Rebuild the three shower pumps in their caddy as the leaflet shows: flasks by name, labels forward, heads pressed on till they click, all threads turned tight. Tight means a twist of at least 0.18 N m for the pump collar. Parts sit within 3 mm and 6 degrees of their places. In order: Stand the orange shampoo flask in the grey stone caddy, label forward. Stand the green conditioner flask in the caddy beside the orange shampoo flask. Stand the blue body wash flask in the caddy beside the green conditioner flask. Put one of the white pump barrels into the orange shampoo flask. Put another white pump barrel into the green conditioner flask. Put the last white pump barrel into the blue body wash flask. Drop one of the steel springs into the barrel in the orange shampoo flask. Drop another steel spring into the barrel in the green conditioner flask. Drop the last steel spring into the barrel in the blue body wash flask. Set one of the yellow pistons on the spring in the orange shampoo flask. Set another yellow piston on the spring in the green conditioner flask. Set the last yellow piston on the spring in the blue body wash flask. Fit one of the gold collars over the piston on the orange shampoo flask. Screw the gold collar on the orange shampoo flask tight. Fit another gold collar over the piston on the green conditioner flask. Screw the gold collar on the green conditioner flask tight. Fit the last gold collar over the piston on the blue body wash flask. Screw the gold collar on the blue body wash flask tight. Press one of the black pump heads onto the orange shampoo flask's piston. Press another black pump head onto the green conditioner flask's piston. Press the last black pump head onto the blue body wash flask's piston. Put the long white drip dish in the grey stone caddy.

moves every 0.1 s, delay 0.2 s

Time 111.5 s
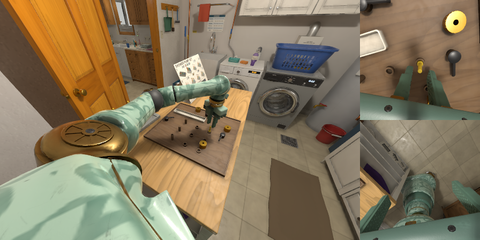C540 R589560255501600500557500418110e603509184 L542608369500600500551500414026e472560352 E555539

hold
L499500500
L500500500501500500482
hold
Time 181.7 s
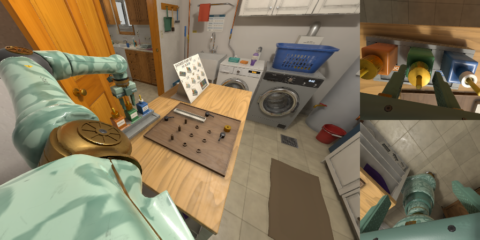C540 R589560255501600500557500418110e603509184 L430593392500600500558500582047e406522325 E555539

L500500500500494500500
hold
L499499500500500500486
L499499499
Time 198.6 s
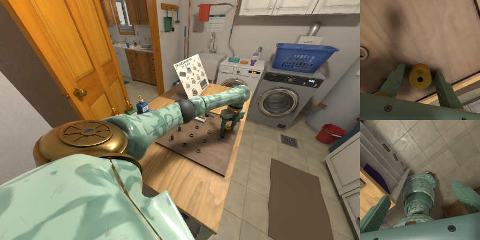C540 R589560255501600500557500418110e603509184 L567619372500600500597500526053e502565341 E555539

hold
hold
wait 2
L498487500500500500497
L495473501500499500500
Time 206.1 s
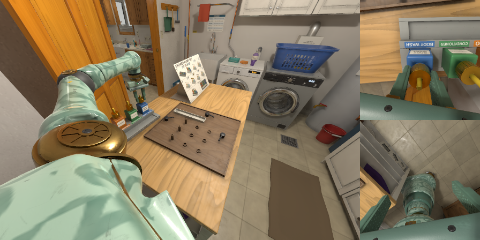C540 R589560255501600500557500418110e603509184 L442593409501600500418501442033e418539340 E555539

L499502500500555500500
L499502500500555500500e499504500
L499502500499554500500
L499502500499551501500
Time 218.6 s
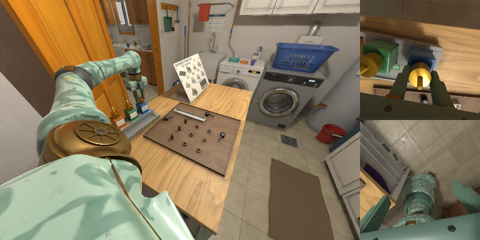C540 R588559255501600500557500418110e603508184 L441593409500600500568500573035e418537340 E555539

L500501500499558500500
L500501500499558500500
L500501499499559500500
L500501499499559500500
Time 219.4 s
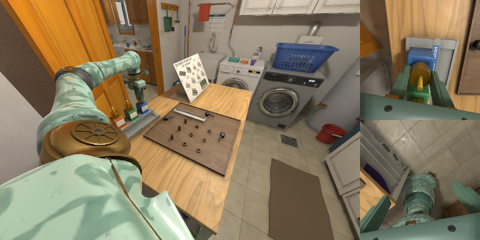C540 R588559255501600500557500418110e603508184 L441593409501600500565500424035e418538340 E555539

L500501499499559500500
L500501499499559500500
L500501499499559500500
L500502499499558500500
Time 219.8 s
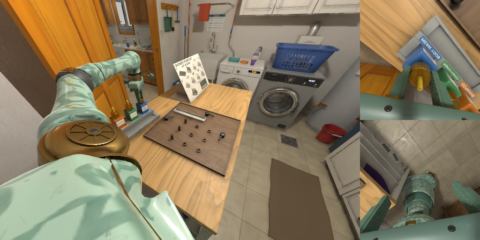C540 R588559255501600500557500418110e603508184 L441593409501600500488500401035e418538340 E555539

L500502499499558500500
L500502499499559501500
L500502499499559500500
L500502499499559500500
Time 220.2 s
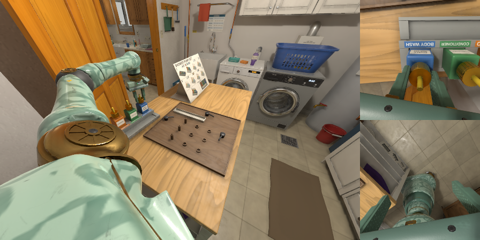C540 R588559255501600500557500418110e603508184 L441593409501600500418501442035e418538340 E555539

L500502499499558500500
L500502499499558500500e499504500
L499502499499554500500
L499502499499535500500
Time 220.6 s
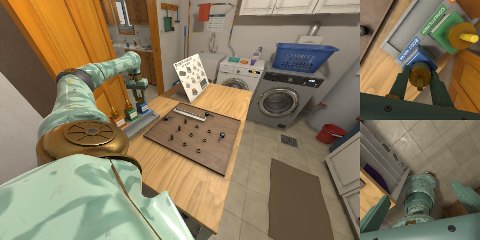C540 R588559255501600500557500418110e603508184 L441593409500600500402500522035e418538340 E555539

L499502499500515500500
hold
hold
L499502499499499500512
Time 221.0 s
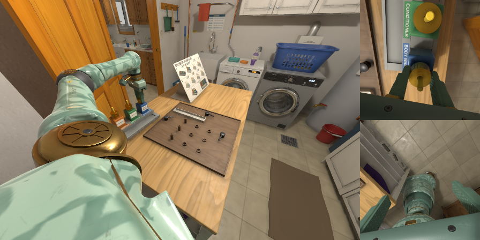C540 R588559255501600500557500418110e603508184 L441593409500600500427500568035e418539340 E555539

hold
L500500500500495500500
L500499500500477500500
L500499500501457500500
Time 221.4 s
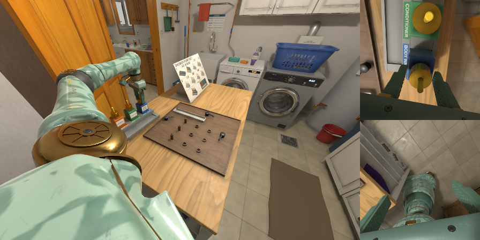C540 R588559255501600500557500418110e603508184 L441594409500600500427500568047e418539340 E555539

L500499500501446500500
L499499499501443500500
L500499499500443500500
L500499499500443500500
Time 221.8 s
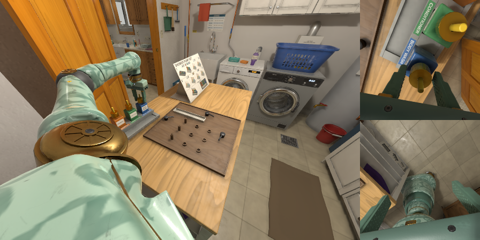C540 R588559255501600500557500418110e603508184 L441593409500600500403500524047e418539340 E555539

L500500500501443500500
L499500500501443500500
L499499500500444500500e500503501
L500499500500444500500
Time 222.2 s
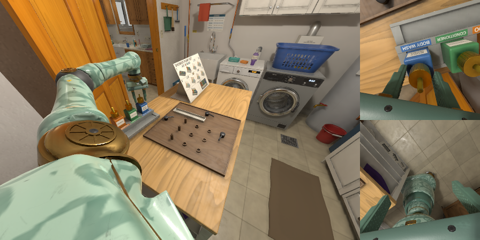C540 R588559255501600500557500418110e603508184 L441593409500600500416500445047e418538340 E555539

L501499500501443500500
L500500499501443500500
L499499499500443500500
L499499499500443500500
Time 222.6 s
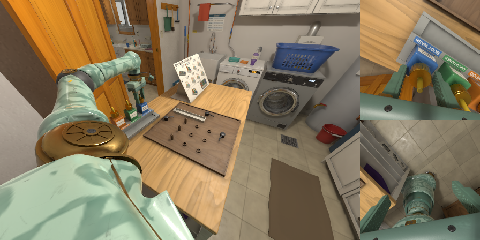C540 R588559255501600500557500418110e603508184 L441594409500600500482500402047e418539340 E555539

L500500500500443500500
L500499500501443500500
L500499500501444500500
L500499499501444500500
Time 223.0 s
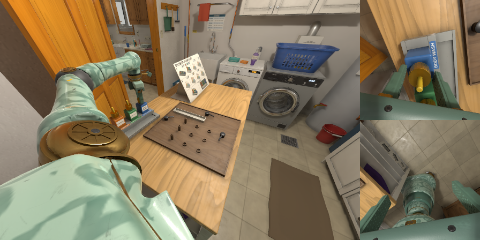C540 R588559255501600500557500418110e603508184 L441593409500600500559500420047e418538340 E555539

L500500499500443500500
L500499500500443500500e500503500
L500499500501443500500
L500499500501443500500
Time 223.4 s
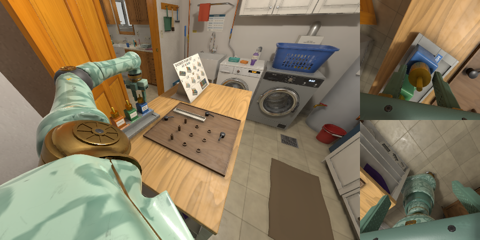C540 R588559255501600500557500418110e603508184 L441593409500600500599500488047e418537340 E555539

L499500499501443500500
L500500500501444500500
L500499500501444500500
L500499499501444499500
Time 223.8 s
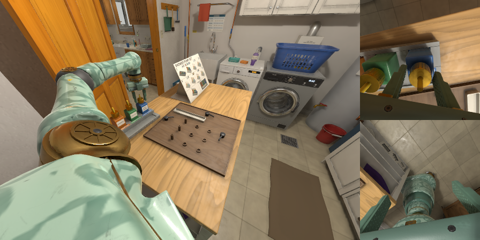C540 R589559255501600500557500418110e603508184 L441594409500600500577500564047e418537340 E555539

L500499499501443499500
L500499500500447500500
L500499500500466500500
L500500500500486500500
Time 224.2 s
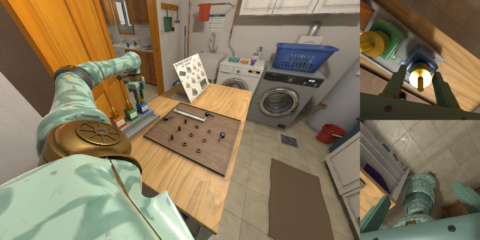C540 R588559255501600500557500418110e603508184 L441593409500600500507500600047e418536340 E555539

hold
L500499499500500500484
hold
hold
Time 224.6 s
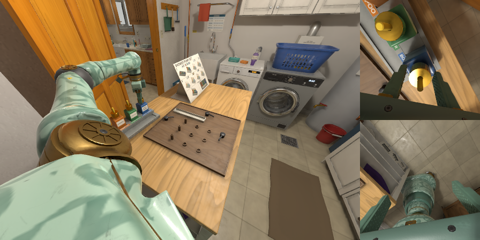C540 R588559255501600500557500418110e603508184 L441594409500600500476500597047e418536340 E555539

L500500500500501500494
L500500500500504500500
L500500500500523500500
L500500500500545500500
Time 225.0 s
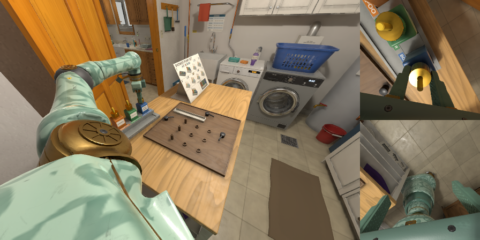C540 R588559255501600500557500418110e603508184 L441593409500600500477500597034e418536340 E555539

L500500499500556500500
L500500499499558500500e499503499
L500500499499559500500
L500500500499558500500
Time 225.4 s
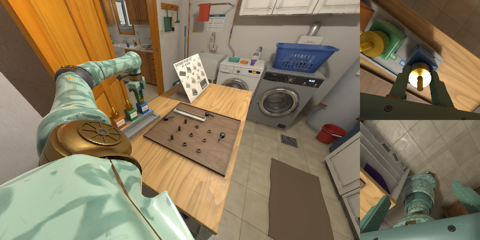C540 R588559255501600500557500418110e603508184 L441593409500600500528500596034e418536340 E555539

L500500499499558500500
L500500499499558500500
L500500499499559500500
L500500499499559500500
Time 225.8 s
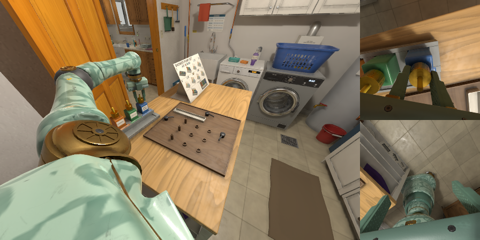C540 R588559255501600500557500418110e603508184 L441593409500600501590500544034e418537340 E555539

L500500499499558500500
L500500499499558501500
L499500499499559501500
L499500499499559501500
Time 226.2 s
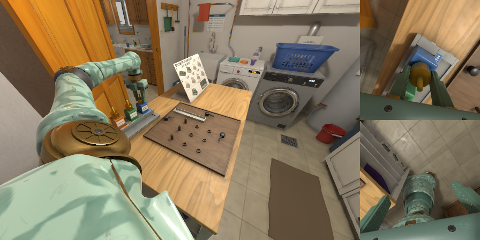C540 R588559255501600500557500418110e603508184 L441593409501600501593500462034e418537339 E555539

L499501499499558501500e500506502
L500501499499558501500
L500500499499559500500
L500500499499560500500
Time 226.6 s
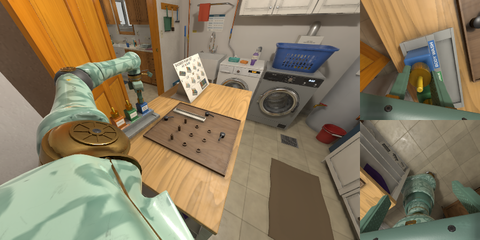C540 R588559255501600500557500418110e603508184 L441593409500600501534500406034e418538340 E555539

L500500499499560500500
L501500499499560500493
L500500499499560500500
L499500499499560500500
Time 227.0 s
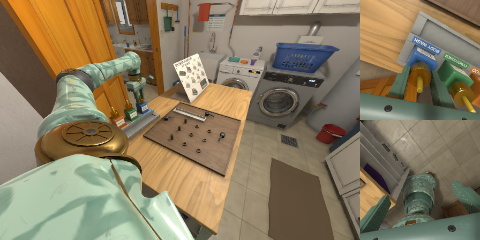C540 R588559255501600500557500418110e603508184 L441593409500600500455500411035e418539340 E555539

L499500499499561500500
L499500499499560500500
L500500499499560501504
L500500500500557501500
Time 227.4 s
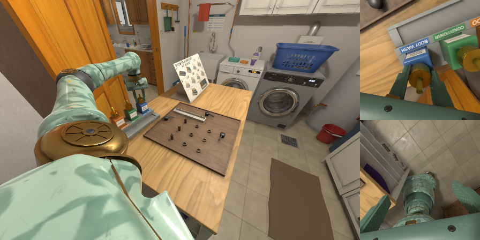C540 R588559255501600500557500418110e603508184 L441594409501600500403501474035e418539340 E555539

L500500500500537500500
L500500499500516500500
hold
hold
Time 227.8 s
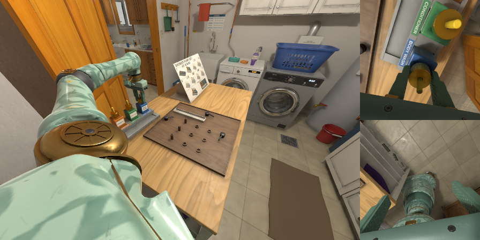C540 R588559255501600500557500418110e603508184 L441594409501600500410501544035e418539340 E555539

L500500500
hold
hold
L500500500500500500514
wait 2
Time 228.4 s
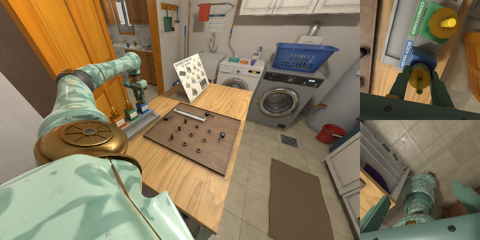C540 R588559255501600500557500418110e603508184 L441594409500600500411500546034e418539340 E555539

hold
L500499499500488500500
L500499499500466500500
L499499500500449500500
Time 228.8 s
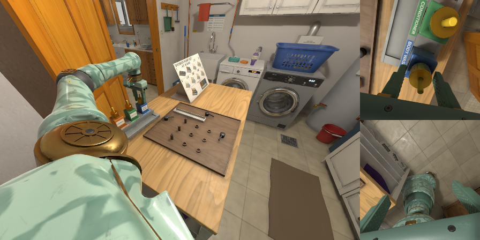C540 R588559255501600500557500418110e603508184 L441594409500600500411500546048e418539340 E555539

L499500500501442500500
L500500500501441500500
L500499499501442500500e499502501
L500499499500442500500
